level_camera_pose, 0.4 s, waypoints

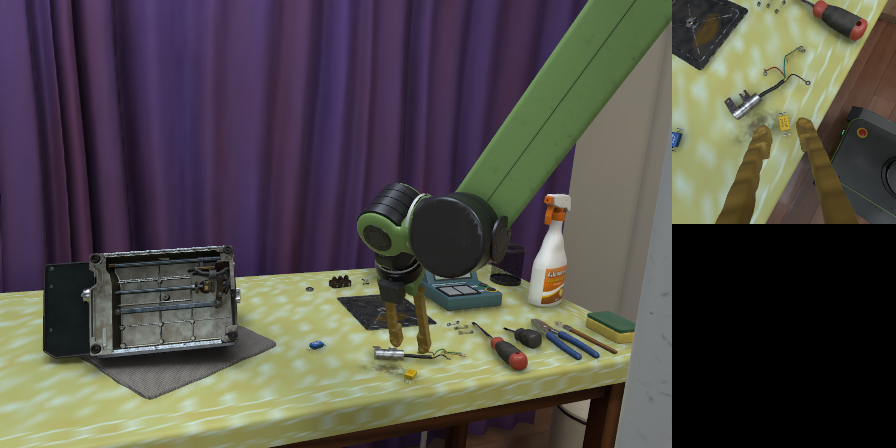R 143 380 847, 22 87 44, 89 0 -46, 30. Camera 461, 1 22 97, 100 -6 0
R536595462522587544589500454030

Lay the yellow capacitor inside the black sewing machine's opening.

R537610467522588543589500454030
